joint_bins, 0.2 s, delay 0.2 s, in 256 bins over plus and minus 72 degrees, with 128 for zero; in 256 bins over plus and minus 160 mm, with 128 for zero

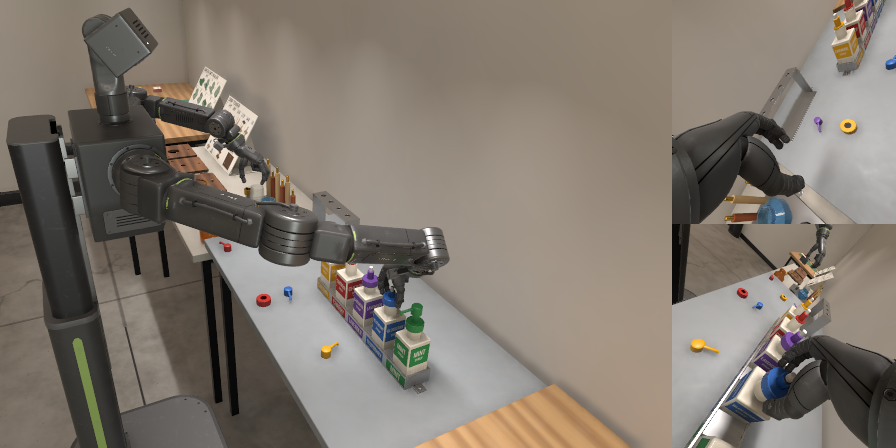R joints 83 56 -99 52 134 -79 -99, 539 -402 159, 0 0 -100, 6 100 0, 45, tips 13 10 105, 20 68 105, 5 68 105, -8 33 55, -18 33 50. L joints 82 81 -92 125 72 -47 20, 453 268 204, 0 0 -100, -87 50 0, 45, tips 12 -11 104, 20 -68 105, 5 -68 106, -8 -34 55, -18 -33 50. Torso joints 752. Base. Camera -46 -1177 829, 43 78 -45, 88 -47 4

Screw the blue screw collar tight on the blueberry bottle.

128 128 128 128 128 128 128 112 128 130 128 128 126 128 128 126 128 128 128 128 128 128 128 128 128 128 128 128 128 128 143 128 128 128 128 128 128 128 128 128 128 128 128 128 128 128 128 128 128 128
